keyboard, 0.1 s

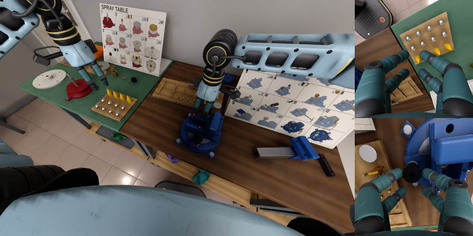R 104 363 290, 1 100 0, -50 1 -86, 30, tips 19 -26 131, 19 21 131, -19 22 131, -19 -21 131. L -277 275 335, 0 100 0, -66 0 75, 16, tips 19 17 131, 19 -16 131, -19 -16 131, -19 16 131. Base. Camera 456, 0 83 56, 100 0 0

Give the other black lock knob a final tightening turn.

R> x4 index 0 -1 0 middle 0 -1 0
